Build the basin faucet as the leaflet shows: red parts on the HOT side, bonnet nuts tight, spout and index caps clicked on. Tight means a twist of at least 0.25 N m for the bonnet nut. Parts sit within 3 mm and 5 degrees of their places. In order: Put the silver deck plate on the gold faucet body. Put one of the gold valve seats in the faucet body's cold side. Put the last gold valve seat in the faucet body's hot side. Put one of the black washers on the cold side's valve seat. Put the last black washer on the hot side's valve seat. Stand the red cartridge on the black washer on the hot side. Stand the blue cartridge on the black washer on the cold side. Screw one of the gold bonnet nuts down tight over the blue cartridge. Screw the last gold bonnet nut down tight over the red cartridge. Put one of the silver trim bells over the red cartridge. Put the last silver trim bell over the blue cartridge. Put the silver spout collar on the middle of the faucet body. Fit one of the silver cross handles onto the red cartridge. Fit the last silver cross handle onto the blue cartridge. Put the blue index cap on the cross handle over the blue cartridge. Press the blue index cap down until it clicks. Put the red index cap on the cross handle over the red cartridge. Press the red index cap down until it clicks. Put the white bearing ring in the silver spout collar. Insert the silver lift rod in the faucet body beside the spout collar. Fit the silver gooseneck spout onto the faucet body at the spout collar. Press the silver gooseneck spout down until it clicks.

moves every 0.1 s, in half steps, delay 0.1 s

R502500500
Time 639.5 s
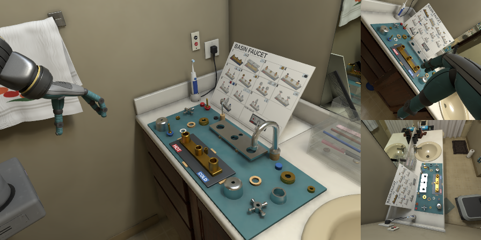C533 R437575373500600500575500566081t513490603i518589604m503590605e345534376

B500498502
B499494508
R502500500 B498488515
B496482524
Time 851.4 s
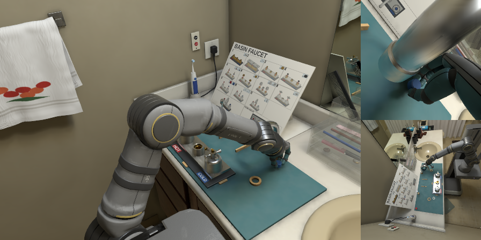C533 R563648406507600505577492563014t513523604i519550605m504548604e479565352

R437400434500486500500i499493498
R416414436500484500500t500515496i499492498m500494498
R395428452500484500500t501517494i499491497m500493497
R380446480498482501500t501518494m500492497
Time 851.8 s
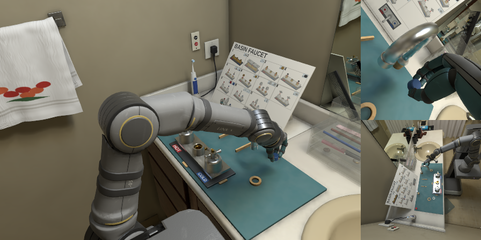C533 R556634398507600506573491568014t513523604i520550605m505549605e471559343

R372460511499482503500
R370472537498482501500
R373478554498484501500m500492496
R374482560500484500500
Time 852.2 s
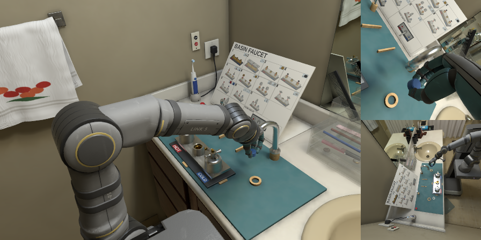C533 R537627397506600506566491574013t512524604i520550605m505548605e459556330

R377486559500486500500
R393496546500488500500
R416512529
R447518515
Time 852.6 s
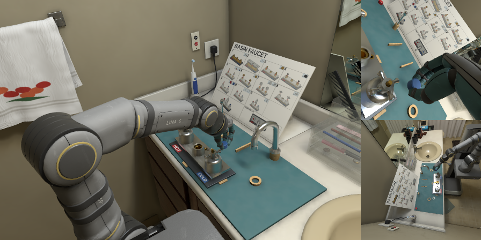C533 R519625405506600506561491579013t512524604i520550605m505548605e452556324

Rt500517495
R488506504499498503500t500512497i499493498m500495498
hold
hold
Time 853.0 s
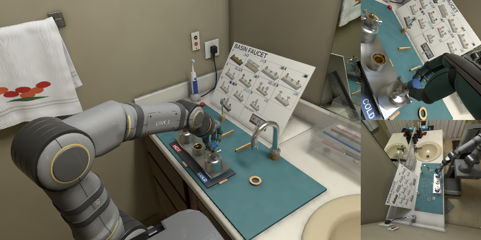C533 R512627407506600506559492580014t512523604i520550605m505549605e451557323

R498500501500500500500
hold
hold
hold
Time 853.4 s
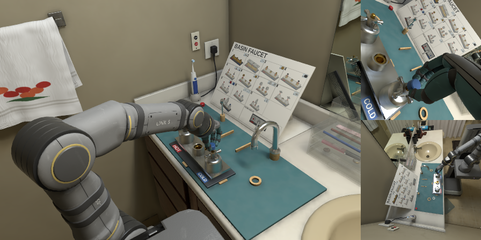C533 R512627407505600506559492580014t512523604i520550605m505549605e451557323

R501500502
R502502504497500499500
R504502503495500498500
R504506503
R502510504496500500500
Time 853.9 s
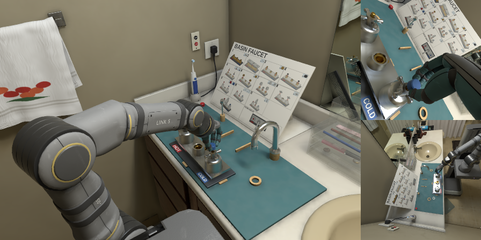C533 R512627407506600505559493580014t512523604i520550605m505549605e451557323

R501512502
R499514503
R499516503
R499516503
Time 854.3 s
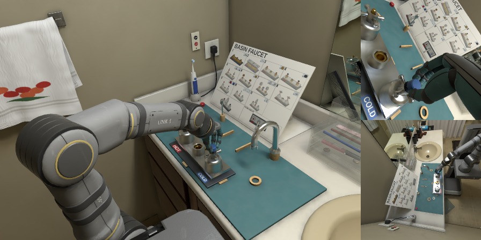C533 R512629407506600504559494581014t512523604i520550605m505549605e451557324

hold
R500508500
hold
hold
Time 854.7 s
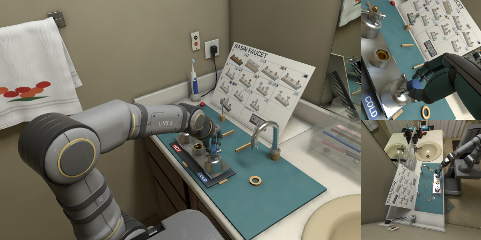C533 R512631407506600504559494581014t512523604i520550605m505549605e452556325

Rt502515496i498493497m500494497
Rt502517495i498492497m500493497
Rt502515495m499494497
Rt500506499i500497499m499497499
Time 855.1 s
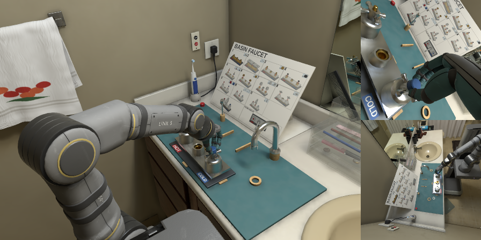C533 R512631407506600504559494581014t512523604i520550605m506549605e452556325

Rt500499500i501500500m500501500
Rt500498500i500501500
Rt500498500i500502500m500502500
Rt500498500i500502500m500502500
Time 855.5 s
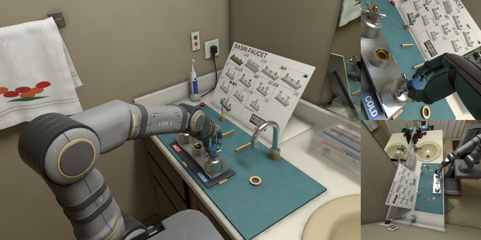C533 R512631407506600504559494581018t512521604i521552605m505550605e452556325

Rt500496500i500504500m500504500
Rt500498500m500504500
Rt500501500i499504500m500506500
Rm500504500
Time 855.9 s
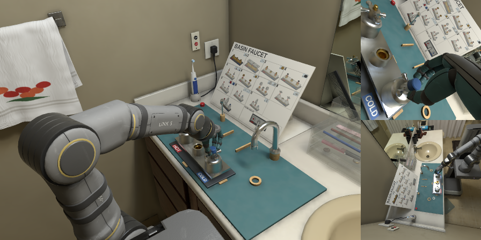C533 R512631407506600504559494581024t512519604i520556605m505555605e452556325

R499498503
R499492503
R499486503
R499478503496500505500
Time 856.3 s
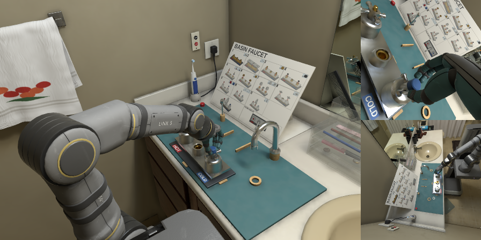C533 R512631407506600504559494581025t512520604i520558605m505557605e452556325

R498474501492500511500
R498478501492500511500
hold
R498492501
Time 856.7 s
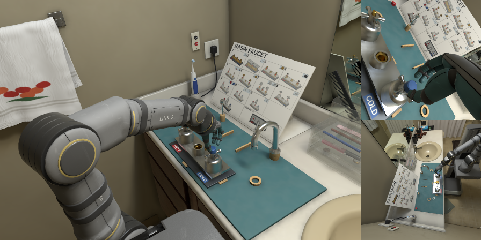C533 R512627407501600501559499581025t512520604i520558605m505557605e452556325

hold
hold
hold
Rt500502500i500498500m500498500
Rt500506500i500495500m500495500
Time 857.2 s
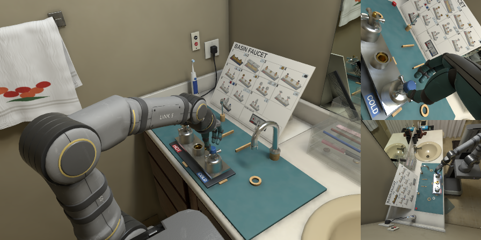C533 R512626407500600500559500581024t512521604i520557605m505557605e452556325

hold
Rt500505500i500495500m500495500
Rt500504500i500495500m500495500
Rt500504500i500495500m500495500
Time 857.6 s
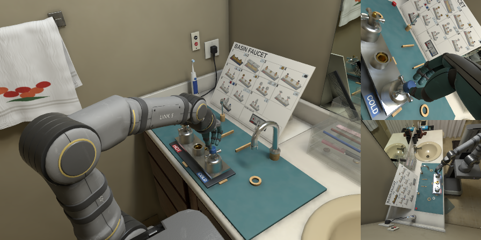C533 R512626407500600500559500581013t512526604i520552605m505552605e452556325

Rt500504500i500495500m500495500
Rt500505500i500494500m500495500
Rt500505500i500494500m500495500
Rt500505500m500495500
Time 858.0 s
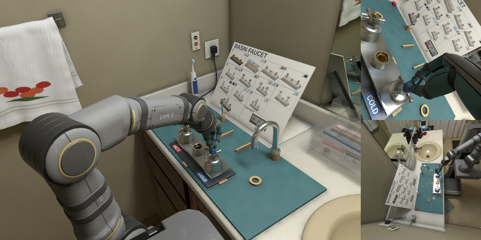C533 R512626407500600500559500581002t513531605i520546606m505546605e452556325

Rt500504500m500499500
R499504503t501509497i499494498m499495498
R499508503t503523489i496488494m499488493
R499514503t503523489
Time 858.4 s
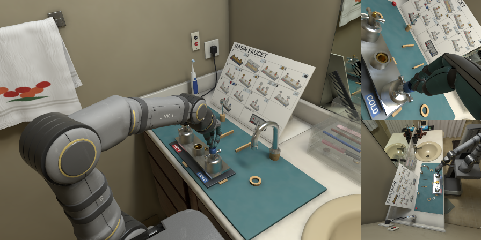C533 R512627407500600500559500581000t512537604i519542605m504541605e452556325

R500516500t502515493i499492496m500493496
R500516500t502505497i504495498m501498499
R500520500t502504498m501499499
R498524501t503520489i498489495m500490494
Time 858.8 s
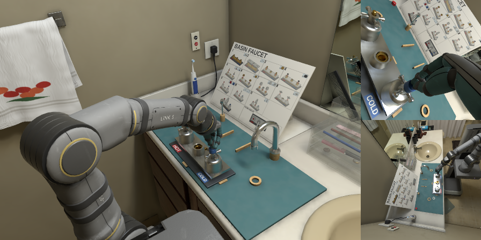C533 R512628407501600501559499581000t512537603i520541605m504540604e453556325

R496528502t506534478i494482491m499483489
R496532502t507537473i493481489m498482487
R495536498497498504500t506533475i493484490
R494540497t506527479m499490492
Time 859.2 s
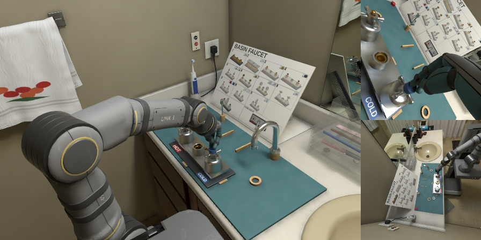C533 R512628408501600502559498580000t513549599i519536603m504532599e453556326

R501500502500500500500t506523481m499492494
Rt506521483m499494496
Ri495486492
hold
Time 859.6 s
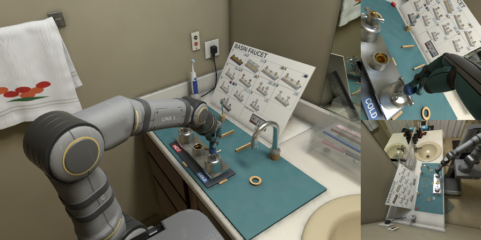C533 R512628408501600502559498581000t513552597i519536602m504529597e453556326

hold
Rt505520484i496486490m498495495
Rt504519485
R499496503t502514492i498489492m498499498
R499488503t501508497i500493494m499502500
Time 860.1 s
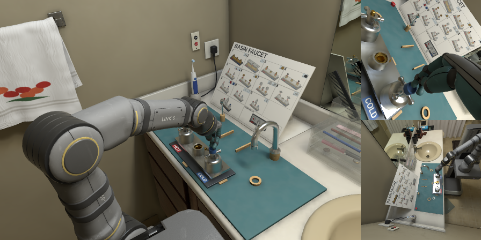C533 R513628408501600502559498581000t513552597i518535602m503529597e453556326

R499484503t500501502i502497497m499506503
Rt499494505i504500498m499509505
Rt498485506i505503499m498512505
Rt498484506i503505501m498509504
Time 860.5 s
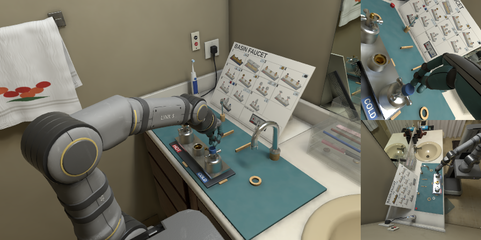C533 R512626408501600502559498581000t512551600i520537600m504535599e453556325

Ri503504501m499505502
hold
Rt498493502m500503501
Rt499494502i503508502m500504501
Rt518499500i506522504m501517507
Rt532512491i506548499m500543508
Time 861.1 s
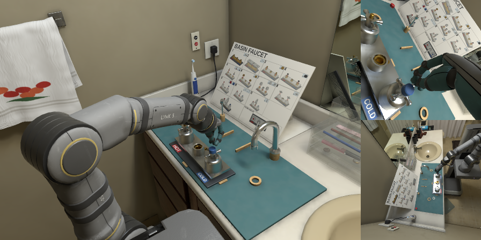C533 R512626408501600502559498581000t513545603i523542601m503540601e453556325

Rt535527478i503563485m499572493
Rt519537468i499554478m500570479
Rt502532470i497530482m500547475
Rt498518480i496512490
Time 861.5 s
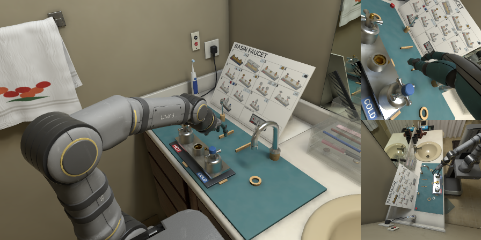C533 R512626408501600502559498581031t552572579i528611589m502619595e453556325

Rt495509491i496505496
Rt496504497i497502498
R490490507i498501499m501503497
R476476519502498499500t498501499i499501499
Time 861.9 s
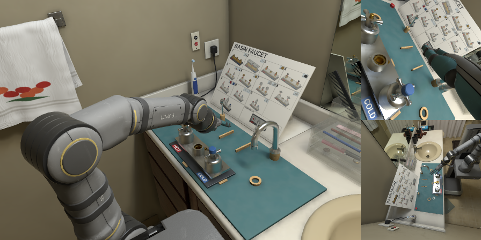C533 R512626408501600502559498581025t547585565i524619582m502627588e453556325

R455470544504496498500i499501500
R434476571505492497500t501501498m500501498
R423490598507490496500m501500500
R424502617509488495500i500501500m500499501
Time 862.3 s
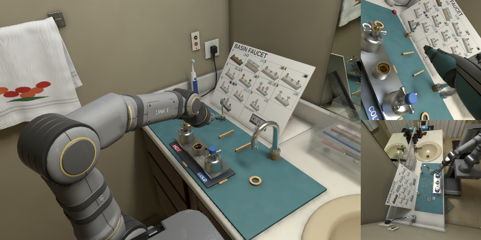C533 R507623413502600503558496581026t546587564i523620582m503630585e452556325

R435510630509488495500
R451514637512486496500t501500500m500499501
R470516643512486496500i500500499
R485516646513484495500i500501498
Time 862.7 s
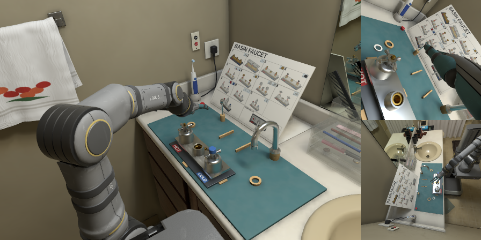C533 R497623431504600508553491585025t547587563i523621581m503629586e456556334

R501516647513484495500t499501500
R512518646512484493500i500501499
R521522645512484493500t501500500
R527528644512484493500t501500500i500501498
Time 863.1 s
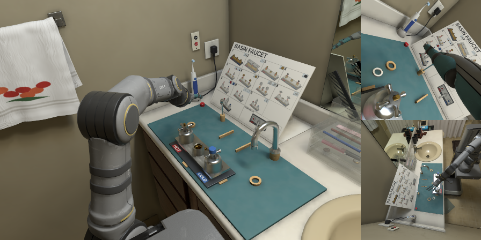C533 R496626454506599514545485588025t547587563i523620583m504629586e465560350

R529534641514484492500i500502498
R530542638514484492500t499500500
R526554634514486492500i500501498
R518568628512486493500i500501498
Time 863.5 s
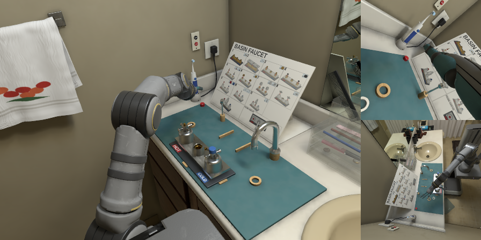C533 R500630476507598520537478590025t547587563i523621582m504629586e472571367

R511586614511488494500
R506602596511488494500i500501499
R504608571509490495500i500502498
R503600544509492495500i500501498
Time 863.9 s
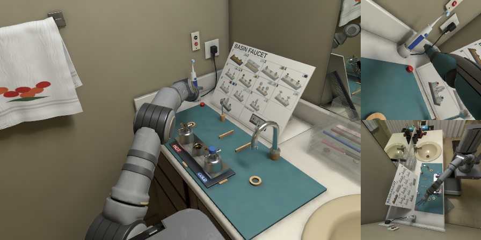C533 R502642494508596526530473591025t547587563i522620583m504629586e477588382

R501576522i500502498
R500544509
R499520503502498499500i500501498
Ri500501498
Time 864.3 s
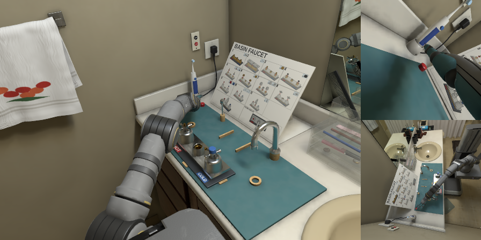C533 R502655500509595530527469591025t547587563i522621582m504629586e477599387

hold
Ri500501499
R500500500i500502498
R502508504i500501498
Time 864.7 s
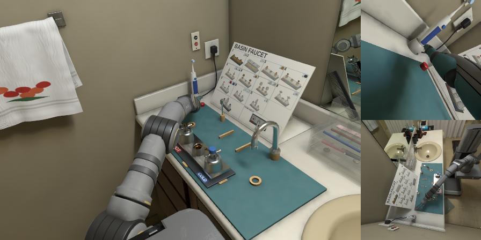C533 R502656500509595530526469591025t547587563i522620583m504629586e477599387

R503520510498500501500i500502498
R503530510496500500500
R502534508i500501498
R500532504i500501498
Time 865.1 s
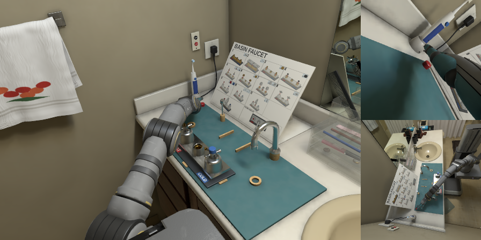C533 R502659501508595529526470592025t547587563i522621582m504629586e478602388

R499526503
R500518500i500501499
R500514500i500502498
R494504494495500503500i500501498
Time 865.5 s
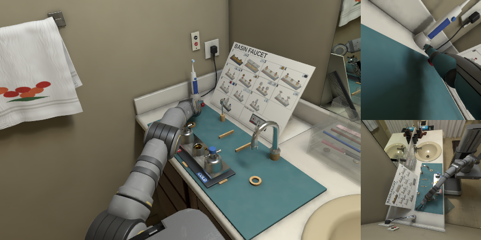C533 R502663501509596528526470592025t547587563i522620582m504629586e478606389

R487494484487500505500i500502498
R477482469477500508500i500500499
R468474456466500509500
R460470446461500512500i500499501
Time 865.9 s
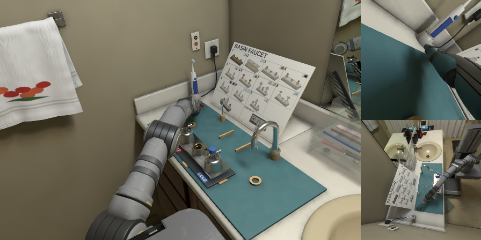C533 R500662499506597522527477594026t547587563i522621581m503630584e478604389

R456468442461500512500m500498502e501460488
R456474442469500510500
R456484442m501497503
R457492444
